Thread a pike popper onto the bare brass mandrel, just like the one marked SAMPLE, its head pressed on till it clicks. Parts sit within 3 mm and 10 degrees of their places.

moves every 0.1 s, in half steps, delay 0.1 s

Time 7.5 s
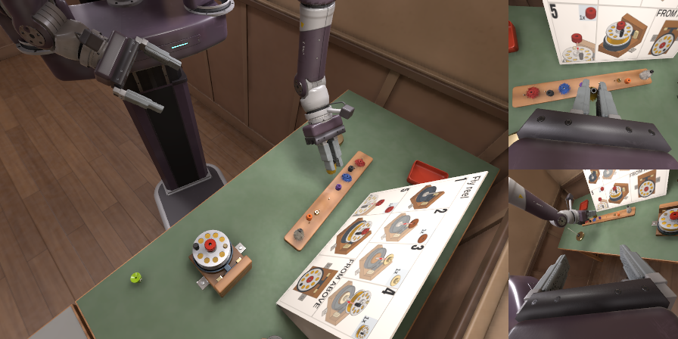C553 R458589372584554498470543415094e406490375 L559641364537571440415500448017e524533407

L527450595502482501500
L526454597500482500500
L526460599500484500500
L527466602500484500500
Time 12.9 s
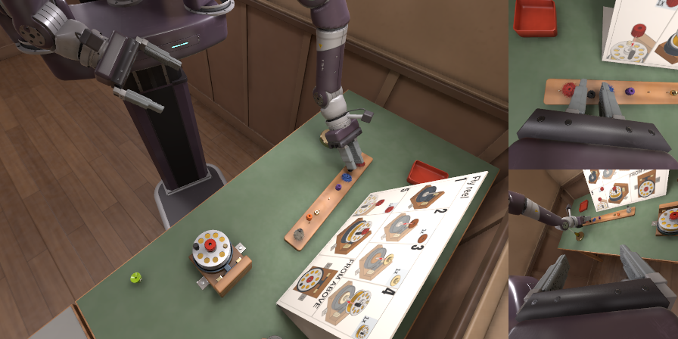C553 R458589372584554498470543415094e406490375 L579660372545572446423500436025e534554413

L498514503
hold
hold
L497498500500500500484
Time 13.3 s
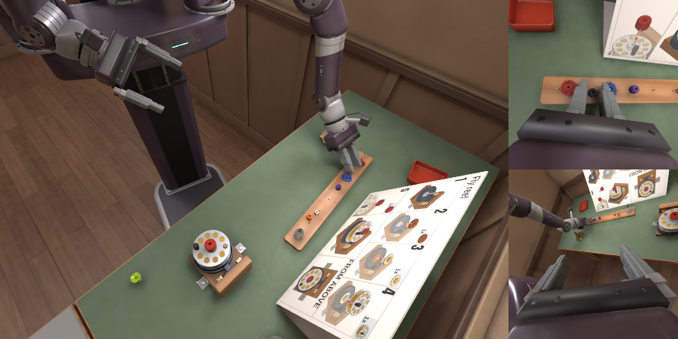C553 R458589372584554498470543415094e406490375 L579663372545571446423500436025e534556413

hold
hold
hold
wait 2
L496482502501502498500
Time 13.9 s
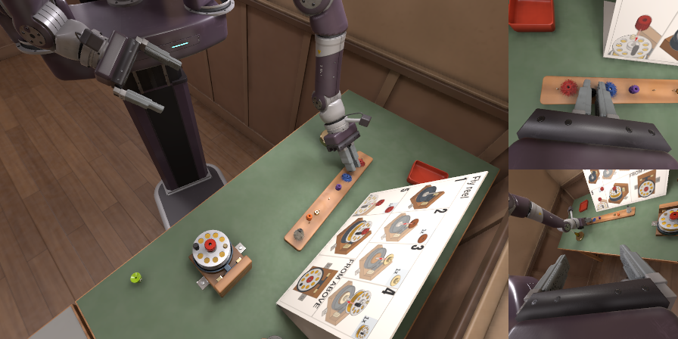C553 R458589372584554498470543415094e406490375 L579663372545571446423500436013e534556413

L496464505501506498500
L493438515500510500500
L487418530499514502500
L481412546499520502500
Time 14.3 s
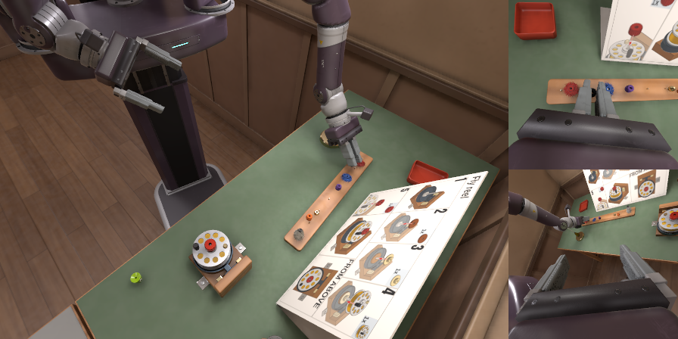C553 R458589372584554498470543415094e406490375 L578653375542572444420501440013e535543417

L478418561499522502500
L476428576499522502500
L477438581499522502500
L478450587499524502500
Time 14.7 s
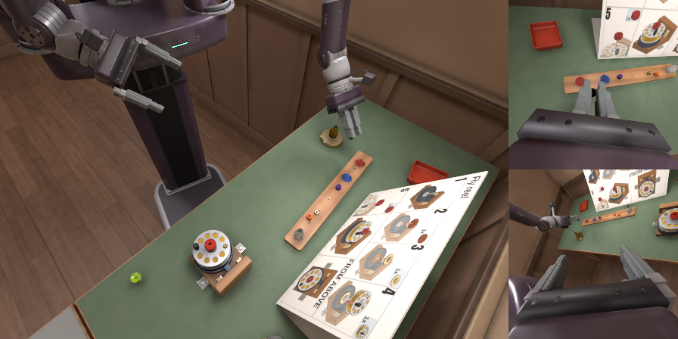C553 R458589372584554498470543415094e406490375 L574637389533571438412501453013e536528431

L480462584500522500500
L484480566502516501500
L488492541500512503500
L492498519
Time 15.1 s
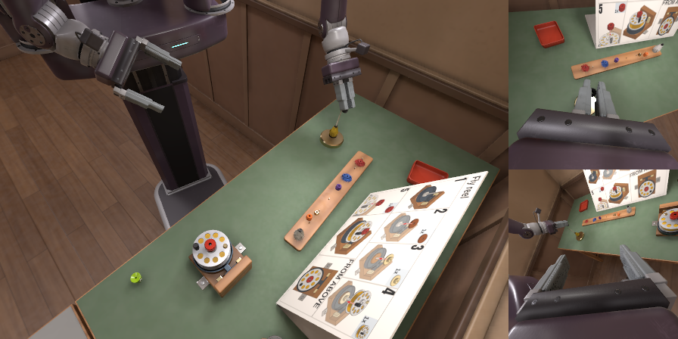C553 R458589372584554498470543415094e406490375 L571630405524572435406501466013e536523444

hold
hold
hold
L499502502501500498500
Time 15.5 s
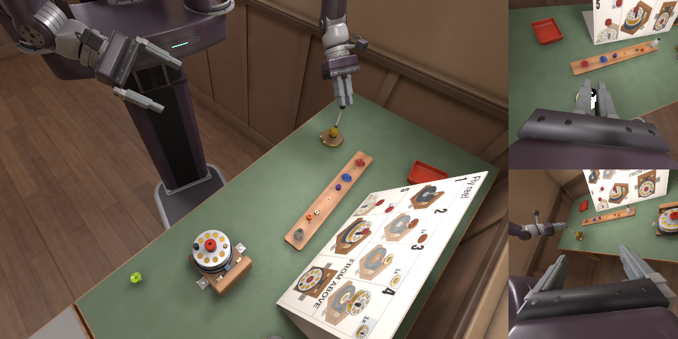C553 R458589372584554498470543415094e406490375 L571630407523572434405500467013e536523445

L500510503
L499516502
L500520500
L498532499
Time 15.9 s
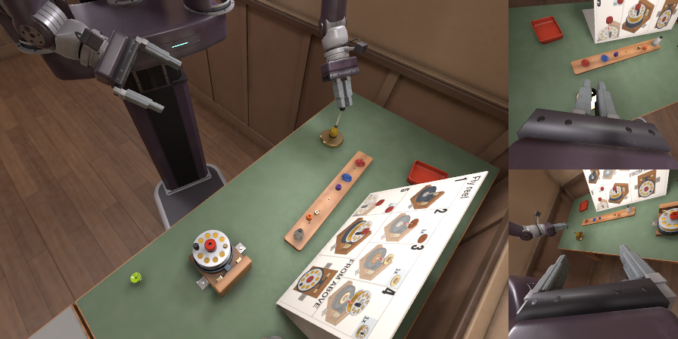C553 R458589372584554498470543415094e406490375 L571633407523572434405501467013e538526445

L497544500
L499552502
L500552500
L498538499
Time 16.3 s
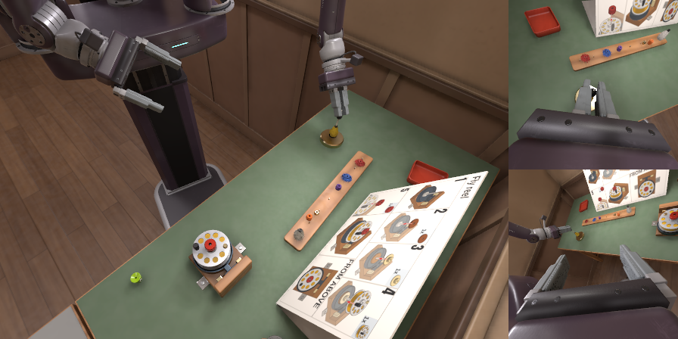C553 R458589372584554498470543415094e406490375 L571644407523572434405500468013e540537445

L498522499501500498512
L497510500
hold
hold
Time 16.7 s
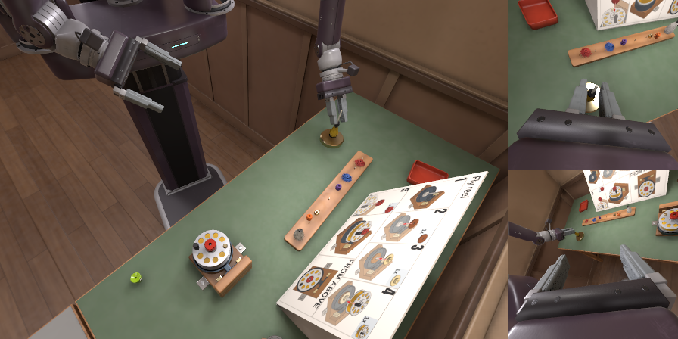C553 R458589372584554498470543415094e406490375 L571649407523572435405501468025e540540445

hold
hold
L498484499498502499500
L499468494498508499500
L498450483500514500500
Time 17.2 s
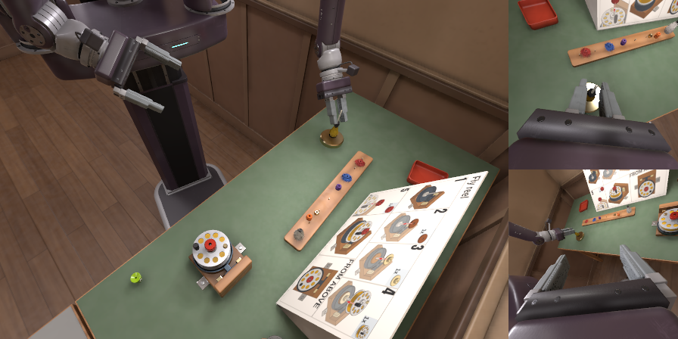C553 R458589372584554498470543415094e406490375 L571647407522572434405501469025e540537445

L497440468499518502500
L497452442497522500500
L497472419497524500500
L496496405497524500500
